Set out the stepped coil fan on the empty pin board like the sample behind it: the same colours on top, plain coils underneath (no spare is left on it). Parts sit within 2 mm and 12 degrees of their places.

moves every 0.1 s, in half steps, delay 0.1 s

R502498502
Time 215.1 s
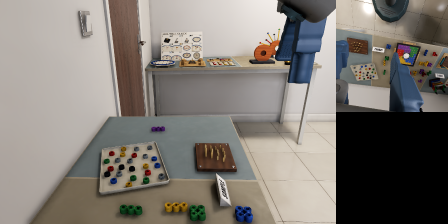C522 R552525350499600500480500402090e635415364

B505501500
B516504500
B532508500
B546512500
R496500499 B555514499
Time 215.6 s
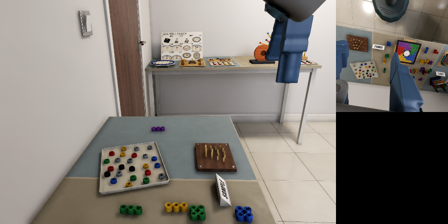C522 R545524350499600500480500402090e629415363

B558515499
B555514500
B546512500
B533509500
B517505500
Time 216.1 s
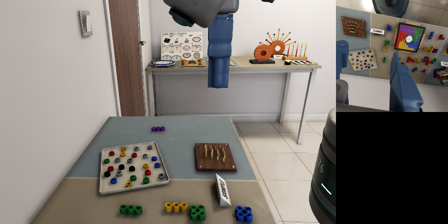C522 R516525348500600500480500402090e602415362

hold
hold
hold
hold
hold
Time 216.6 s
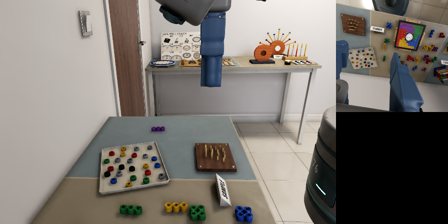C522 R515524348499600500480500402090e597414362

hold
hold
E504503
E520513
E537524
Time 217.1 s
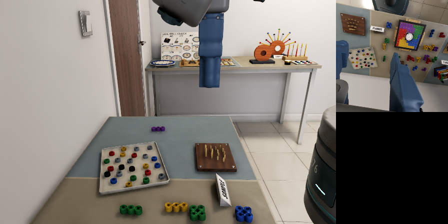C522 R514525348500600500480500402090e597415362

E544529
hold
hold
hold
hold
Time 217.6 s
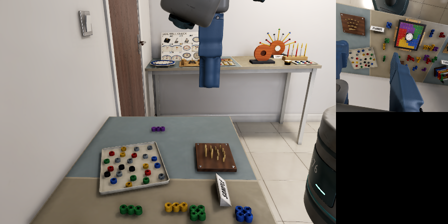C522 R514525348500600500480500402090e597415362

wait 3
R502500502
R502506502e496510499
R502520502e496522499
R502534500e496536499
R502546500e494544499
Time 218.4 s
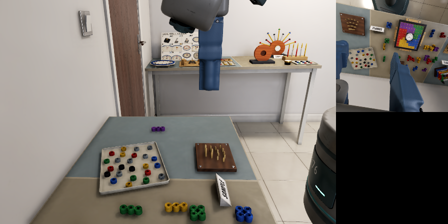C522 R514527348500600500480500402090e597416362

R502552502e494548499
R502550502e494548499
R502544502e496546501
R502542500e498544500
R502540502e498544500
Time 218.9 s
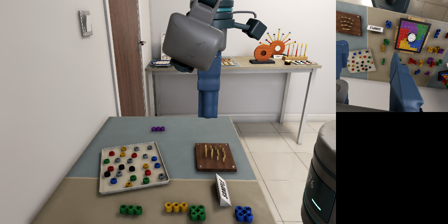C522 R514539348500600500480500402090e596428361

R504540501e498544500
R502540502e498544500
R502540500e498544500
R502542500e498546500
R502540502e498546500
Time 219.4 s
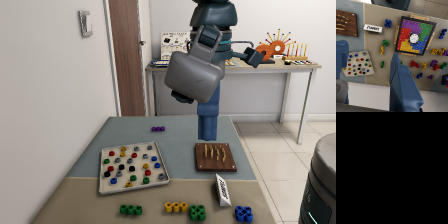C522 R514550348500600500480500402090e596438361

R502540502e498546500
R502540502e498544500
R502536500e500544500
R502524500e504538501
hold
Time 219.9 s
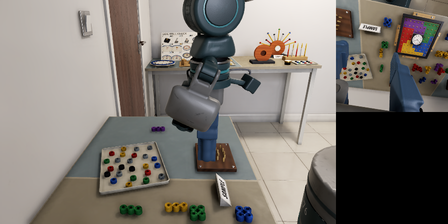C522 R514561348500600500480500402090e596450361

hold
R502498502
hold
hold
hold
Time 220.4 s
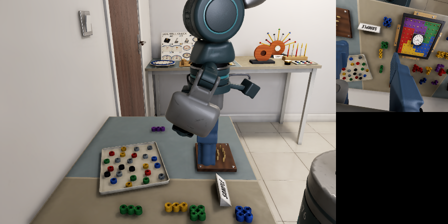C522 R514562348500600500480500402090e597452362

R487504527498500500490
R472512555496502501480
R457520580494504501500
R453524590492504502483
R450524595490504502500
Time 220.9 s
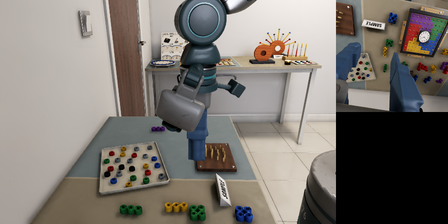C522 R509565357499600498479498402070e592453364

R451526596492504502490
R450528595493504504500
R450530592493504504489
R449532593493504504500
R450534592493504504489
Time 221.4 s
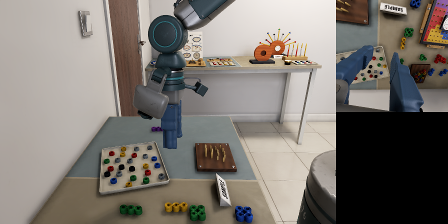C522 R496572381498599490476489404040e578459373

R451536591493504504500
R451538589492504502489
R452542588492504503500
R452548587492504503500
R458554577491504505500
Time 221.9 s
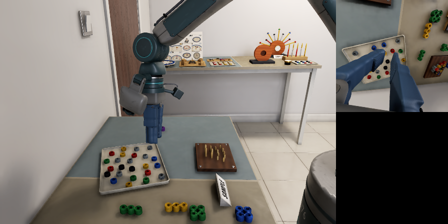C522 R484582404496598482473482405019e564470387

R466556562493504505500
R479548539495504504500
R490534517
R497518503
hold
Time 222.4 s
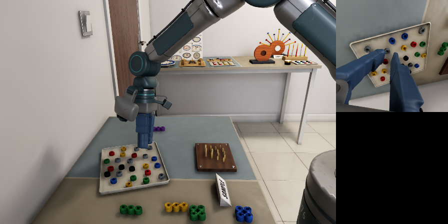C522 R476594418493597476471475408019e554482398

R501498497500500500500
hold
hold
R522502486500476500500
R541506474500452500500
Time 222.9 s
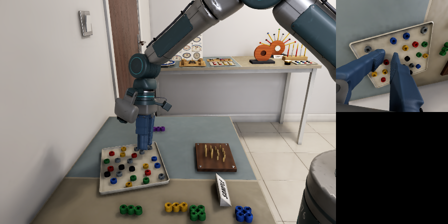C522 R476595418493597476471475408019e554482398

R541510474500444500500
R528510482500454500500
R515508492500472500500
hold
R502498498
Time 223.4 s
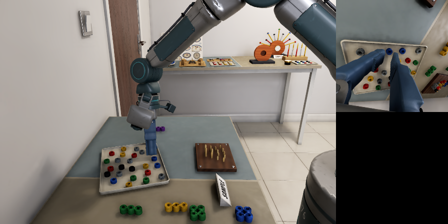C522 R483598414502597475506475403019e554482397

hold
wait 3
R502496498
R504494498
hold
R502496498
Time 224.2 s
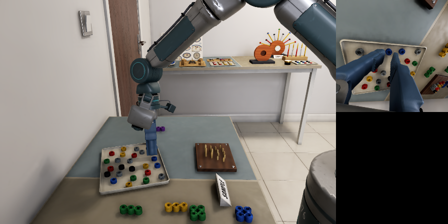C522 R483598413502597475507475403019e554482397

hold
hold
R502508494
R500520490
R500526490500502500500
R500524496
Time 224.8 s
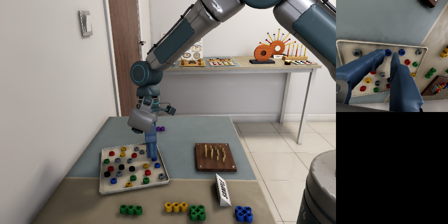C522 R483600412502597475506475403019e553482396

R502518500
R502514500
hold
hold
R502504498500500500494
hold
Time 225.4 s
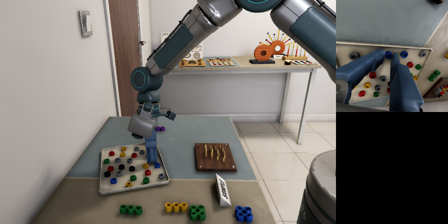C522 R483604412501597475506475403018e552484397

hold
hold
R502500498
R502490498
R506474498
R524456495500502500500
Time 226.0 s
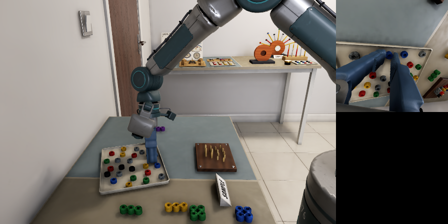C522 R483604412502597475506475403017e552484397

R548446492500506500500
R579450486500510500500
R599458484500514500500
R613466481500518500500
R615472481500518498500
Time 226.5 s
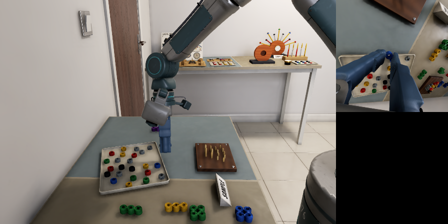C522 R497593410499597475500475403017e564471393

R616480481500516498500
R617486481500516498500
R611494481500516498500
R601500482500516498500
R571508487499512498500
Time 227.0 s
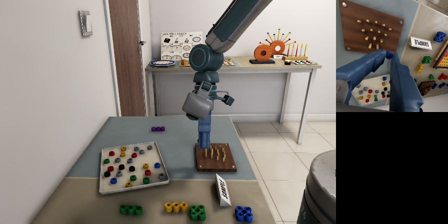C522 R525589406495597476485475404017e585458388

R544512493499508498500
R520510496
R508502497
hold
hold
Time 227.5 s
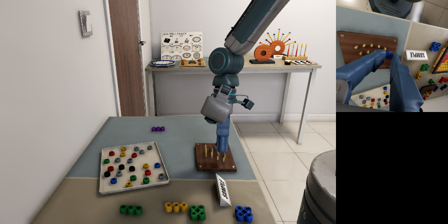C522 R535591404495597475479475406017e590456386

hold
R501522504
R502544506
R503546503
R503526501
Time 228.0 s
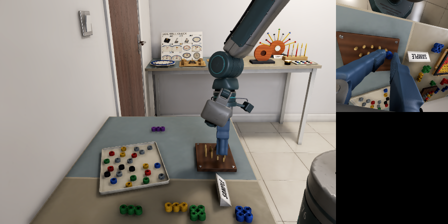C522 R535595405495597475479475406017e587458389

hold
R502500499
hold
hold
R501500497500500500510
hold
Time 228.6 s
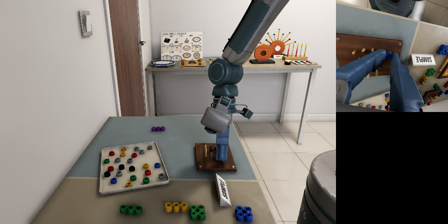C522 R536599405495597476479475406017e585459390

R501498497
R501498496
R500490500
R501470502501500502497
R487456500501498502500
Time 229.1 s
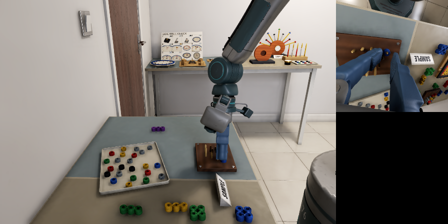C522 R535597404495597476479475406026e585459389

R461454496500494500500
R426466493500488500500
R401480494500484500500
R389488491500480500500
R384494493498478501500
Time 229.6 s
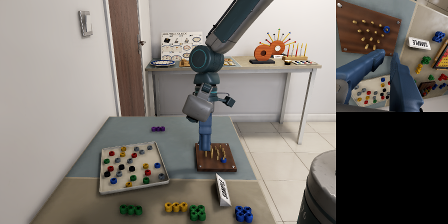C522 R520589404497597476487476404019e583459387

R383496491498478502500
R383502493498480502500
R384506492500480502500
R385512494500478502500
R389518494500478502500
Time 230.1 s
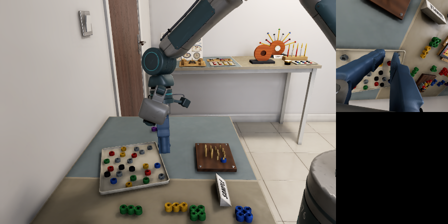C522 R490590402502597475505475403019e563471389

R400528495500478502500
R422532493500482502500
R454530496500488502500
R480520498500494502500
R496510500
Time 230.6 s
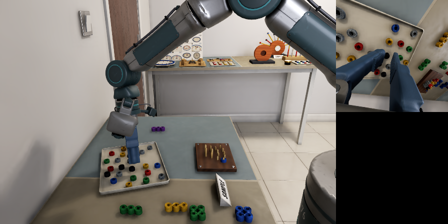C522 R470597401506597476520475405019e546487390

R500502500
hold
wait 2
R503506494
R505514490
R505522490
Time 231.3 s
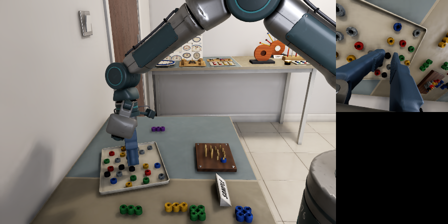C522 R470598401505597476520475405019e545488391

R502522496
R502518500
R502512500
R502506500
hold
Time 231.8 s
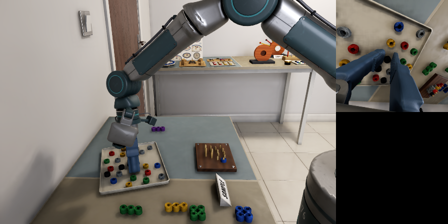C522 R470603400506597476520475405019e544490391

hold
R500500498500500500496
hold
R500500498500500500494
R502500498
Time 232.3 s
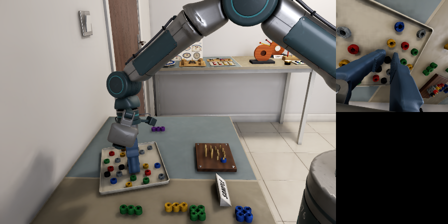C522 R470604400505597476520475405017e544490391

R502492498
R502480498
R512464501
R534452506
R561450511
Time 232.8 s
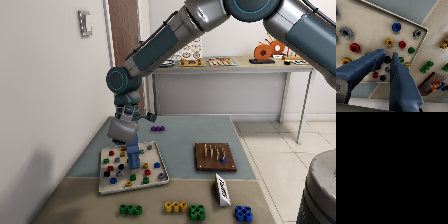C522 R472600400505597476520475405017e545489390

R587456515500502500500
R603468519
R611474519500502498500
R613480519500502498500
R613484521
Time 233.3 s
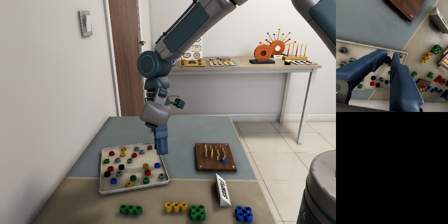C522 R494591404504597476519475405017e561473391

R613488520500502498500
R611490521500502498500
R611494521500504498500
R611498520
R609502519500502498500
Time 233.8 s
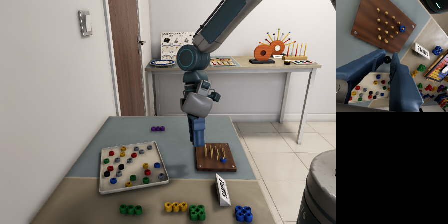C522 R522589410504597475516475405017e578462391

R603506518500502498500
R581512515
R554516509
R528514503
hold
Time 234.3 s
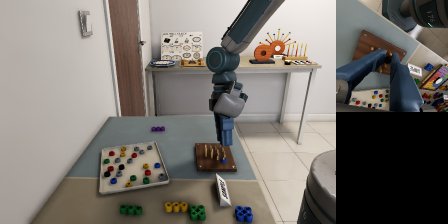C522 R542592414504597475515475404017e588458391

hold
hold
R502516500
R504532500
R504534500
R502520498
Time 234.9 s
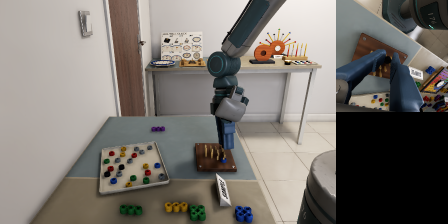C522 R543596414504597475515475404017e586459394

hold
hold
R500498498
hold
hold
R502498498500502502510
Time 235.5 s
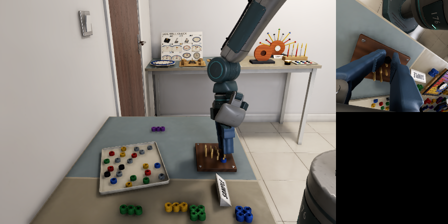C522 R543599414504597475515475404017e585461395

hold
R502498498500500500500
R502496496
R500488500
R500470502500500500497
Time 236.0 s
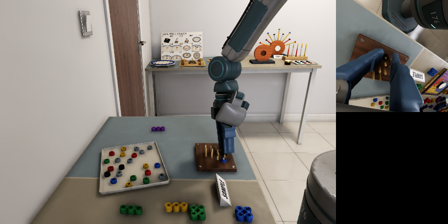C522 R543598413504597475515475404023e585460394

R486458501
R464458502
R434470505
R410480508
R397486509
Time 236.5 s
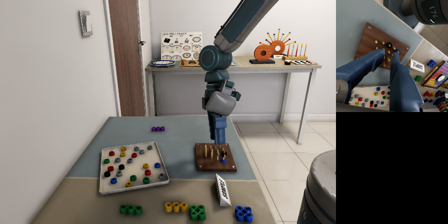C522 R534590415504597475515475404019e586459392

R393490509
R395494509
R393496509
R393498511
R393500511502502502500
